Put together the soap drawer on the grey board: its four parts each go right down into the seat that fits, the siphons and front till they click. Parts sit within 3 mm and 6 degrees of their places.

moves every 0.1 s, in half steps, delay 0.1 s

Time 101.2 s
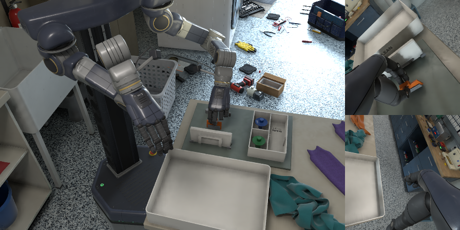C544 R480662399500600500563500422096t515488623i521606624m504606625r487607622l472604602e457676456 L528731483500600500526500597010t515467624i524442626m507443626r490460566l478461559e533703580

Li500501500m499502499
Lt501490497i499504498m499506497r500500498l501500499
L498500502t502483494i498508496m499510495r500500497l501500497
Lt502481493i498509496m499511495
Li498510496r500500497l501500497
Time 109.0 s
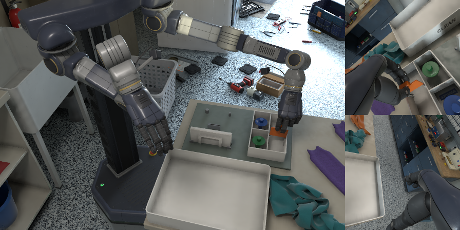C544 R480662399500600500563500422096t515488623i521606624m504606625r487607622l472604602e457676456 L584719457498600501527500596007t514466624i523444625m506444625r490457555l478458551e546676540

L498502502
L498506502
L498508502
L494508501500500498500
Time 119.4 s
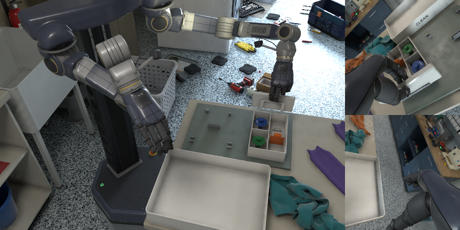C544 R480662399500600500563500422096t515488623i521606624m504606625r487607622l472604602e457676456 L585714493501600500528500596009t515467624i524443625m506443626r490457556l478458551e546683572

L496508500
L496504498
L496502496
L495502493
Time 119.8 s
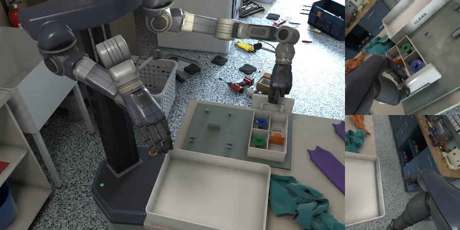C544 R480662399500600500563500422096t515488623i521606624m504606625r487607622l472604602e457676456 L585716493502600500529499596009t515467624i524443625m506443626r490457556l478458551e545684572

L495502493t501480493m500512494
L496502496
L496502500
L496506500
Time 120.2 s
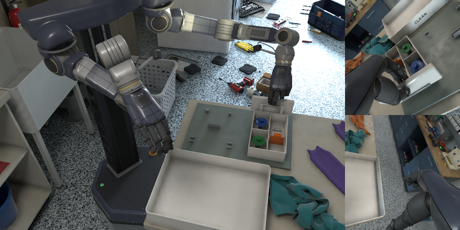C544 R480662399500600500563500422096t515488623i521606624m504606625r487607622l472604602e457676456 L584717492502600500529499596009t515467624i524443625m507443626r490457556l478458551e545684571

L498508502
L498508502
L498506504
L498506504
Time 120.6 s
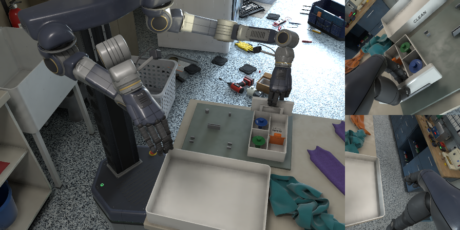C544 R480662399500600500563500422096t515488623i521606624m504606625r487607622l472604602e457676456 L584719492502600500529499596009t515467624i524443625m508443625r490457556l478458551e545685572

L498508502
L496510502
L496508502
L496508500
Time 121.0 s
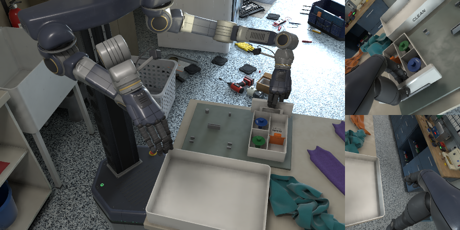C544 R480662399500600500563500422096t515488623i521606624m504606625r487607622l472604602e457676456 L584722492502600500529499596009t515467624i524443625m508443625r490457556l478458551e544687572

L496510500
L496510500
L498508502
L498508502
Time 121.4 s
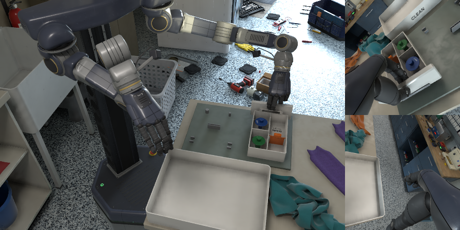C544 R480662399500600500563500422096t515488623i521606624m504606625r487607622l472604602e457676456 L584724492502600500529499596009t515467624i524443625m508443625r490457556l478458551e544688572

L496508500
L496510500e500498498
L496510502
L498508502
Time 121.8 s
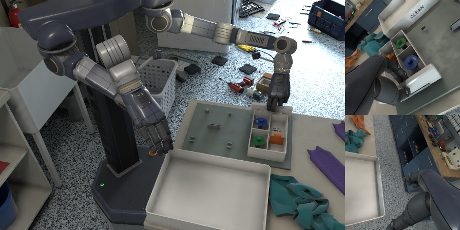C544 R480662399500600500563500422096t515488623i521606624m504606625r487607622l472604602e457676456 L585727492502600500529499596009t515467624i524443625m508443625r490457556l478458551e543688572

L496510500
L496510500
hold
hold
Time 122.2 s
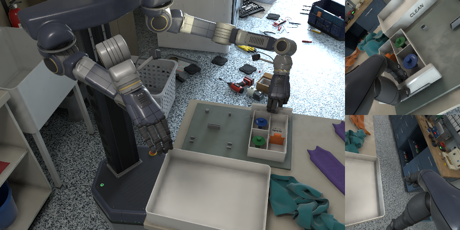C544 R480662399500600500563500422096t515488623i521606624m504606625r487607622l472604602e457676456 L585728492502600500529500596009t515467624i524443625m508443625r490457556l478458551e543689572

L496502502t501483495i499508497m498509496
L496498502t500494498i499503499m499503498
L496496500t500501500i500499500m500499500
L496490502t500502500i500498500m501498500
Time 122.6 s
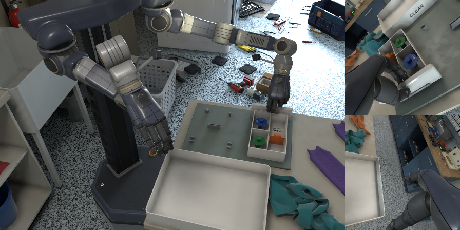C544 R480662399500600500563500422096t515488623i521606624m504606625r487607622l472604602e457676456 L585727492502600500529499596011t515468624i524442625m507443625r490457556l478458551e543689572

L496476502t500503500i500497500m501497500
L496462502t500503500i500496500m501496500
L494450501t500506500i500492500m500491500r500501502l500501501
L490442503t500504500m499493500r500502506l500502505
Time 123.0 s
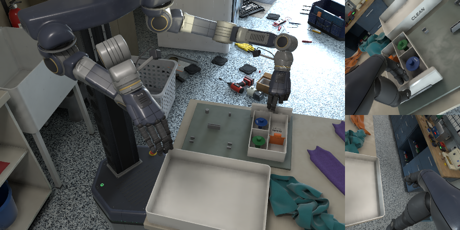C544 R480662399500600500563500422096t515488623i521606624m504606625r487607622l472604602e457676456 L584722492502600500529499596018t515471625i524439625m508439625r490457556l478458551e544687572

L481434510500498502500t500502500r500502504l500501504e509472513
L472428517r500503504l501501506e506470523
L463428522r500501505
L457434524500500502500l501501504
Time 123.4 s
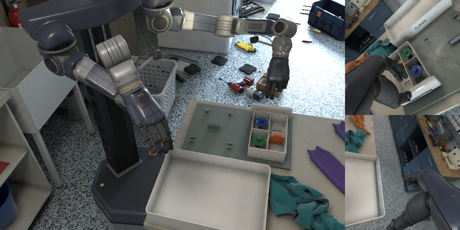C544 R480662399500600500563500422096t515488623i521606624m504606625r487607622l472604602e457676456 L579706495501600500528500596027t515474625i524433625m507433625r490461562l479461557e545680577

L459446524r500499503l500500502
L468458519500498502500r500500502l500500501
L479470512r500500501
L485480508
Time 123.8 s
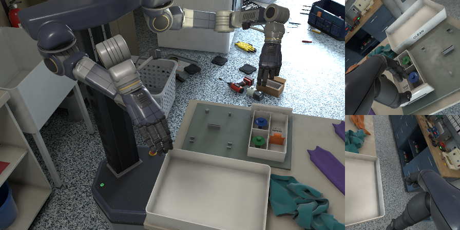C544 R480662399500600500563500422096t515488623i521606624m504606625r487607622l472604602e457676456 L573696500500600500527500596027t515474625i524433625m507433625r490460566l479461559e545679581

L492488503
hold
L496498500
hold
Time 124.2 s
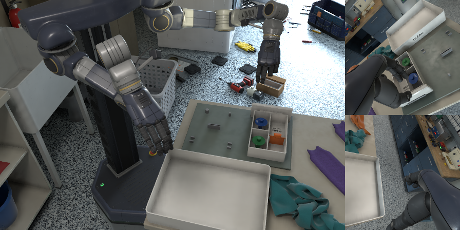C544 R480662399500600500563500422096t515488623i521606624m504606625r487607622l472604602e457676456 L572695500500600500527500596027t515474625i524433625m507433625r490460566l479461559e545678581

hold
hold
hold
hold
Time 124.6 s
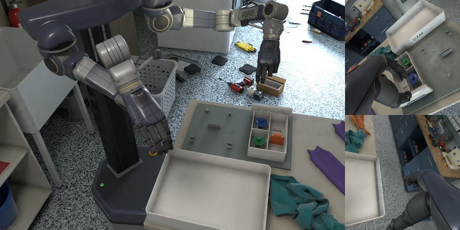C544 R480662399500600500563500422096t515488623i521606624m504606625r487607622l472604602e457676456 L572695500500600500527500596027t515474625i524433625m507433625r490460566l479461559e545678581

hold
hold
hold
hold
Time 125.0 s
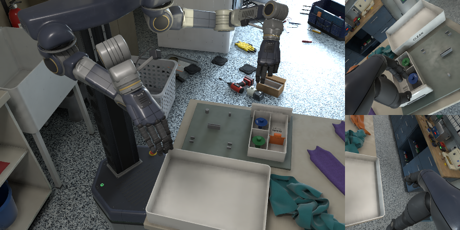C544 R480662399500600500563500422096t515488623i521606624m504606625r487607622l472604602e457676456 L572695500500600500527500596027t515474625i524433625m507433625r490460566l479461559e545678581

done
